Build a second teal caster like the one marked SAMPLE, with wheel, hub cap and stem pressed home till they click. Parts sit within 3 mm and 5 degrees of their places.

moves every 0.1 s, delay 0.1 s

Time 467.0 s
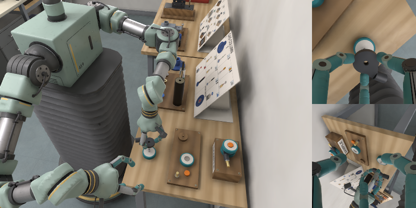C546 R483668323561570537430524567072t500456647i538522647m462522647e384656310 L496690374498600491454491412042t500534646i524487645m477488646e513618447

L499514498505508498500
L500510501
L500504501
hold
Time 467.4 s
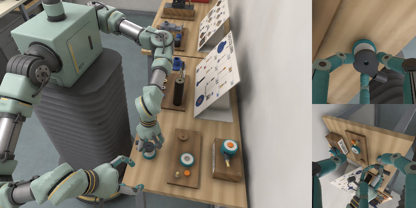C546 R483668323561570537430524567072t500456647i538522647m462522647e385656310 L496694372500600500442500419042t500534646i524487645m477488646e508618440

hold
Li481523486m513518491
hold
hold
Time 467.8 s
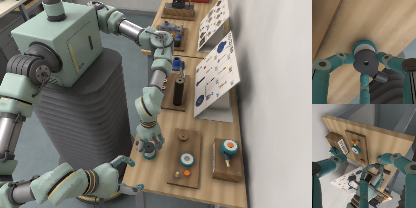C546 R483668323561570537430524567072t500456647i538522647m462522647e384656310 L496695372500600500442500419042t500534646i524487645m477489646e508618440

L499499502
R500499502
L500499503
hold
L500498502t500470486i482523487m512518491
R499498502
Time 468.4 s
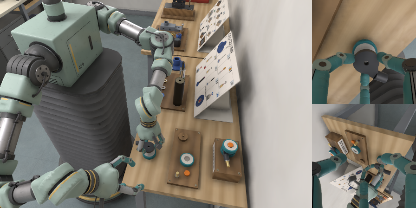C546 R483668323561570537430524567072t500456647i538522647m462522647e385656310 L496695372500600500442500419042t500534646i524487645m477489646e508618440

hold
hold
L499499501500501500500
L500501501500506500500
L501503502499511500500
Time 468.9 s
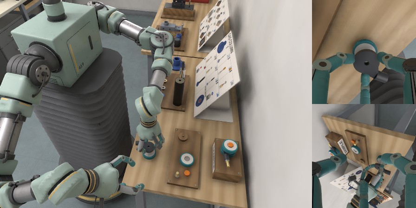C546 R483668323561570537430524567072t500456647i538522647m462522647e385656310 L497695372500600500441500419042t500534646i523487645m477489646e508618440

L501505502499510500500
L500506502
L500506501
L500506501500501500500
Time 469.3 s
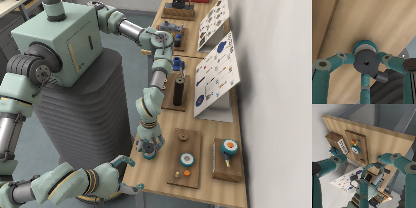C546 R483668323561570537430524567072t500456647i538522647m462522647e385656310 L497696372500600499434499425042t500534646i523487645m477490646e508619440

L499506501
L499506501
L499506501
L499506501
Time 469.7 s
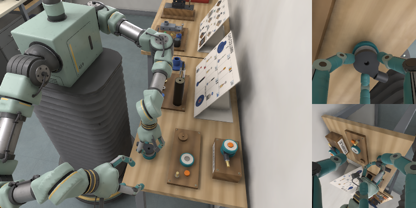C546 R483668323561570537430524567072t500456647i538522647m462522647e385656310 L497699372500600499434499425042t500534646i523487645m477489646e508620440

L499506501
L499506501
hold
hold
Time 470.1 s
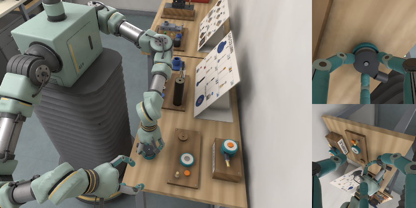C546 R483668323561570537430524567072t500456647i538522647m462522647e385656310 L497701372500600500434499425042t500534646i523487645m477489646e508622440

hold
L499499502
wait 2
L500499501t500464482i478524484m517520488
L500500501t500470487i479517487m516513491
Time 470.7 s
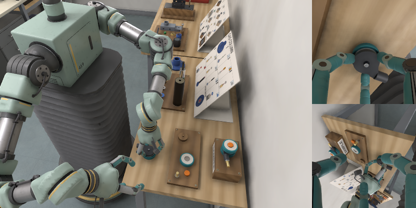C546 R483668323561570537430524567072t500456647i538522647m462522647e385656310 L497702372500600499434499425042t500534646i523487645m477490645e508623440

Lt500490497i494507497m505506498
Lt500501500i501501500m499500500
Lt500503500i503500500m498500500
Lt500503500i504500500m498499499
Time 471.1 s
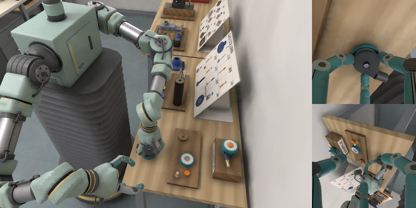C546 R483668323561570537430524567072t500456647i538522647m462522647e385656310 L497702372500600499434499425045t500536646i523485645m475488646e508623440

Lt500503500i505499501m497499500
Lt500505500i510496501m491494500
Lt500503500i512494502m492494501
Lt500499500i513493502m495495501
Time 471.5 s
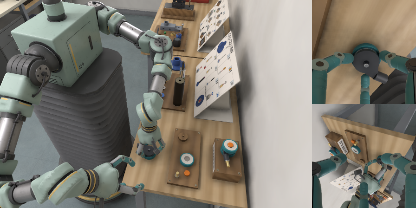C546 R483668323561570537430524567072t500456647i538522647m462522647e385656310 L497702372500600499434500425056t500541646i529484645m469485646e508623440

Li504497501
L499497502i499500500m499498500
L499487502
L499476503t500497500i497502500m504502500
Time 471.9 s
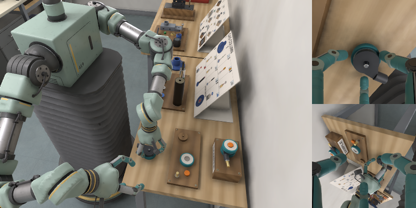C546 R483668323561570537430524567072t500456647i538522647m462522647e385656310 L497702372500600500434499425063t500539646i535480647m466481647e508623440

L499467507497500500500t500496500i496502500
R501499503 L499464515494501500500t500496500i496502500m504502500
R508501510497501500500 L499462530488501500500t500496500i496502500m504502500
R518504520493502500500 L498461544482502500500t500496500i496503500m504502500e536490568
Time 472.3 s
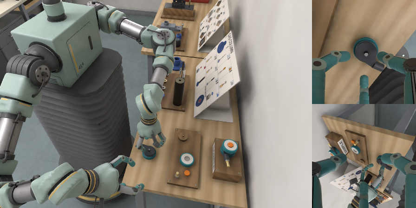C546 R484668323561570537430524567072t500456647i538522647m462522647e385656310 L497693374500600496433497426054t500535646i531482647m470483647e510617443

R530508533489504500500e533513503 L497459555478502500500t500496500i496503500m504502500
R539511543485505500500e547518506 L496458561475503500500t500496500i496502500m504502500
R546514549483506500500e560523511 L495457564474503499500t500496500i496502500m504502500
R548515552482507500500e570526518 L494457564473503499500t500496500i496502500m504502500
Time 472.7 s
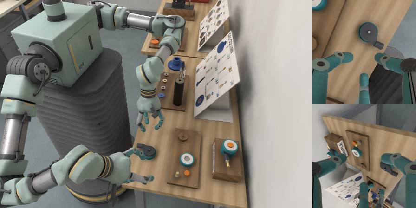C546 R493672333561574526433532567072t500456647i538522647m462522647e393659311 L496681390501596473432480430043t500530646i527485647m475486647e521614467

R549517552481507500500e575527526 L494458563474503500500t500496500i496502500m504502500
R549519552481507500500e578528534 L494460561475503500500t500496500i496502500m504502500
R549521552481506501500e576528542 L495465554478503500500t500496500i496502500m504503500
R547522551482506501500e572526548 L495472544482503500500t500496500i496503500m504503500
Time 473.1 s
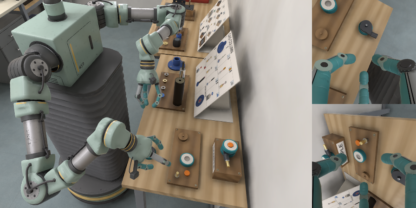C546 R508678348562578507437544564072t500456647i538522647m462522647e414668318 L495667409500584447429462440033t500525646i522487647m480488647e524615500

R541519544484505501500e560521547 L496481529488502500500t500496500i496503500m504503500
R533515536487505500500e547516542 Lt500496500i496503500m504502500
R521509523492503500500e530510529 Lt500496500i496502500m505502500
R510505512 Lt500496500i495502500m505502500
